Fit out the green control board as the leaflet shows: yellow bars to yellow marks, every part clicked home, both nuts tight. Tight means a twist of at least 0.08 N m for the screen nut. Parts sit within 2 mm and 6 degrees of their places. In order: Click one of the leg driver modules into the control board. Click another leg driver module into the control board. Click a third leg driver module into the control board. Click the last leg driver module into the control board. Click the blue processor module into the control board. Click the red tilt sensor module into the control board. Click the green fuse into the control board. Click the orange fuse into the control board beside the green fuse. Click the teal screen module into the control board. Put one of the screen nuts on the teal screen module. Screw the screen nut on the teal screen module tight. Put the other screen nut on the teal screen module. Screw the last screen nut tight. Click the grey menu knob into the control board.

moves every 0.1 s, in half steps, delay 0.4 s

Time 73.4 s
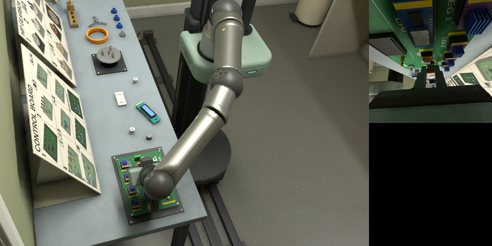C549 R493762426477568569405500469018e552701461

R501508498
R501512498
R501514498
R501516498
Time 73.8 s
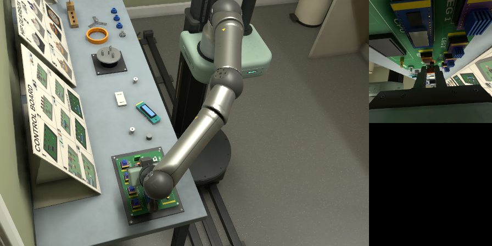C549 R492763426477568570405500469018e551702461

R501516498
R501508498
R501500498
hold
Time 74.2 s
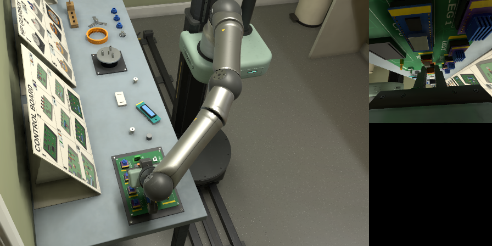C549 R492764427477567570405500469018e550703461

hold
R501500498500498500518
hold
hold
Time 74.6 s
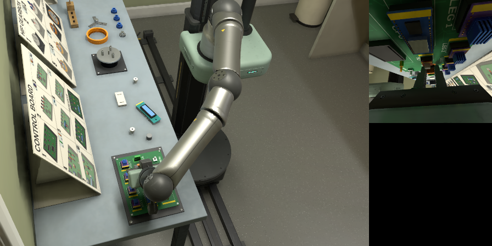C549 R492765427477568570405500469018e551703461

hold
R499492502
R499478502
R501470514497498498500
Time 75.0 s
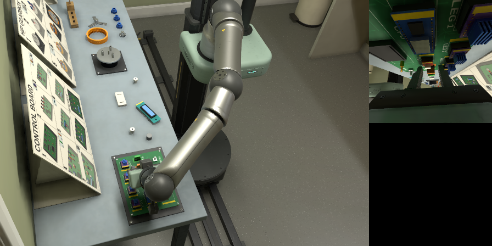C549 R493765426477568570405500468036e551703461

R501472539489496496500
R504474558483492493500
R505484569478488490500
R504492578472484489500
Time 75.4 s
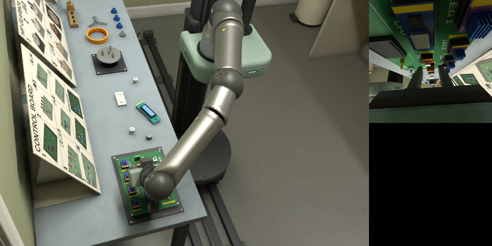C549 R492761428477569569405500468036e554698461

R505496588467482486500e556386548
R505498597464480482500e530380556
R503500600463478479500
R505500601463478477500
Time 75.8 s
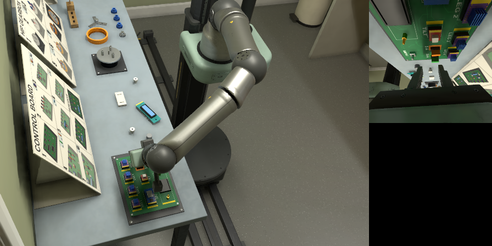C549 R493758440477579557408501461036e570676466

R505502604465480476500
R505506604466480474500
R506512591471482479500
R503518575479488484500
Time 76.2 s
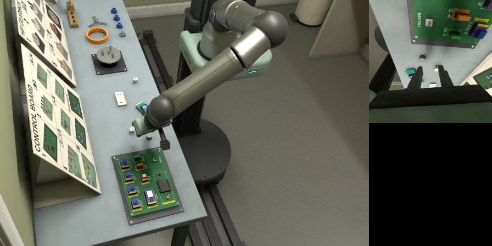C549 R494758462482594529415501447036e570649481

R504524550490492490500
R501526526496496495500
R501520510
hold
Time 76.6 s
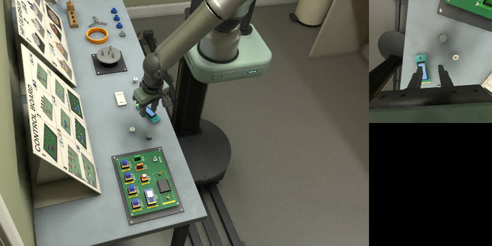C549 R495760483496600503424500435036e550630499

R499502502
hold
hold
R498508499
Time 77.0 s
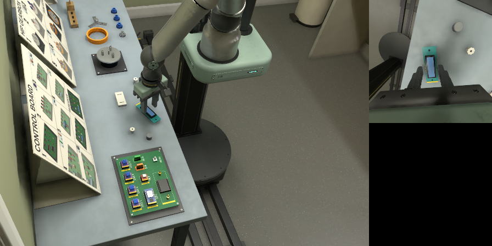C549 R496764488500600500425500433036e545630499

R496516500
R496518500
R500514500
R500508500
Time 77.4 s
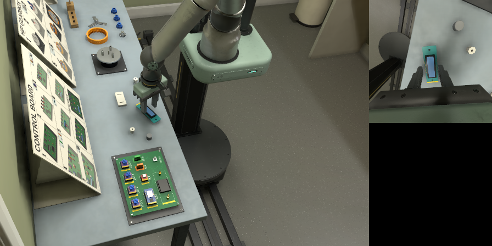C549 R496765488500600500425500433036e544631499

R499504502
R500502500
hold
hold
